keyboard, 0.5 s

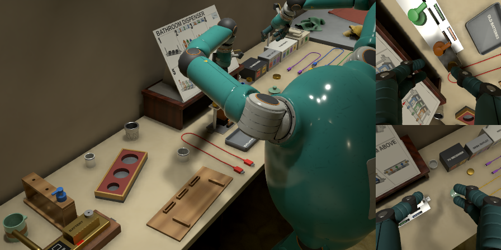R 355 666 1720, -24 82 52, 91 0 42, 50, tips 0 -34 146, 12 33 147, -12 33 147. L 129 773 1506, -6 100 8, 26 9 -96, 41, tips 0 29 146, 12 -30 147, -12 -28 146. Base. Camera 969, 0 54 84, 100 0 0

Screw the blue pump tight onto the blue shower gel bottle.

L> a50 r17 s21 i15 q43 z3
